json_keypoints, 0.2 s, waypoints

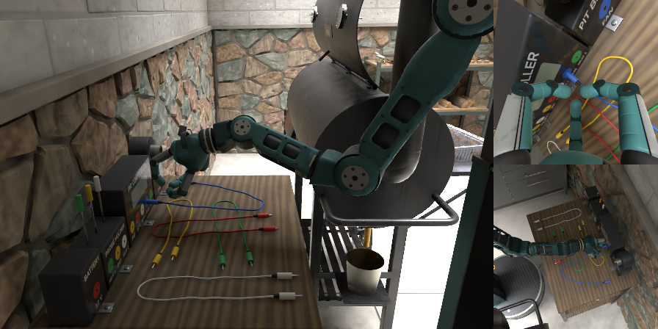R 618 -237 954, 59 -9 -80, -80 8 -60, 17, tips 0 -17 137, 15 8 137, -14 8 137. Base. Camera 493 626 1354, -8 -93 -37, -100 9 -2
{"arm": {"points": [546.5, -226.3, 1050.2, 632.5, -238.1, 965.2, 602.8, -235.0, 942.9], "thumb": [0.0, -17.1, 136.6], "index": [14.5, 8.4, 136.6], "middle": [-14.5, 8.4, 136.6]}, "base": [0.0, 0.0, 0.000]}

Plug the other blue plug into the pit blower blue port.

{"arm": {"points": [531.0, -265.0, 1048.7, 618.4, -276.9, 965.2, 589.0, -273.6, 942.3], "thumb": [0.0, -17.7, 137.2], "index": [14.6, 8.6, 136.5], "middle": [-14.5, 8.5, 136.5]}, "base": [-0.2, 0.0, 0.000]}
